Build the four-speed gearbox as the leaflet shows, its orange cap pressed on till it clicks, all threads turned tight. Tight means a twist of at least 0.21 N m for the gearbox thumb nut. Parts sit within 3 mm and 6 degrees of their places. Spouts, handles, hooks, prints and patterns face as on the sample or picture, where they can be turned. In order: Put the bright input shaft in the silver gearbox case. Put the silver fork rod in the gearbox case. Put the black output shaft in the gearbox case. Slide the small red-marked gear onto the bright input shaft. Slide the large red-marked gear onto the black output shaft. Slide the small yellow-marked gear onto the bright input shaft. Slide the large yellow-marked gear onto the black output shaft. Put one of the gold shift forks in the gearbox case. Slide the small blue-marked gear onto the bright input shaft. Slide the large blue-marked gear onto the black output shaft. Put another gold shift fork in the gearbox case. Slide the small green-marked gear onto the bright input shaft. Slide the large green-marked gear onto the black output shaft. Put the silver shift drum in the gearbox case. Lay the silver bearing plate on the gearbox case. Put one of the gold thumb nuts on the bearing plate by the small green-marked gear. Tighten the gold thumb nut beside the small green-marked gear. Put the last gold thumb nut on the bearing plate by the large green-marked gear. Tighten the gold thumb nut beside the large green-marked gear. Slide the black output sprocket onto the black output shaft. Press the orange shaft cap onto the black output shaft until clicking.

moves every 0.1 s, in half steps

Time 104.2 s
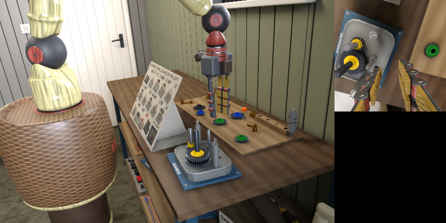C521 R536580450499600499580501559034e459440464

R575528566
R575528566
R577530566
R575530566
R575530566
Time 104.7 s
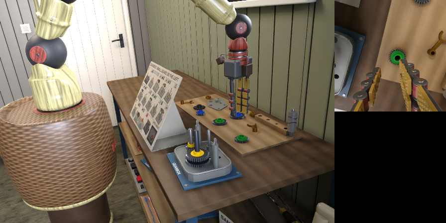C521 R557589468499600499580502559034e475453472

R577528566
R573532564
R563542555502498498500
R550552542
R529550523
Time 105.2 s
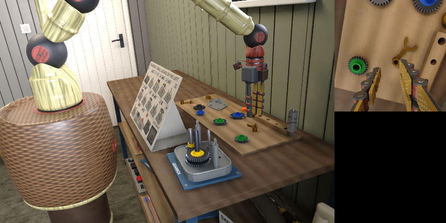C521 R576600484499600499580502560034e489470480

R508540508
R498518498
hold
hold
hold
